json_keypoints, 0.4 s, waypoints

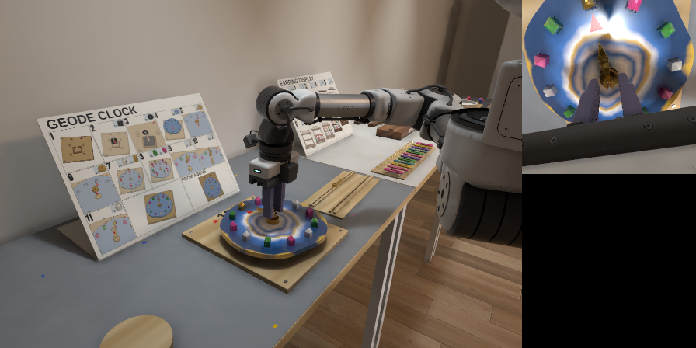R 607 41 76, 1 0 -100, 21 -98 1, 26. Base. Camera 127 479 426, 71 -59 -38, -64 -77 1
{"arm": {"points": [605.7, 41.9, 195.5, 601.8, 63.7, 75.4, 611.3, 19.0, 75.7]}, "base": [0.0, 0.0, 0.000]}

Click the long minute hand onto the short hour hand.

{"arm": {"points": [619.8, -15.7, 236.2, 621.6, 9.3, 116.0, 619.7, -42.4, 116.4]}, "base": [0.1, -0.2, 0.000]}
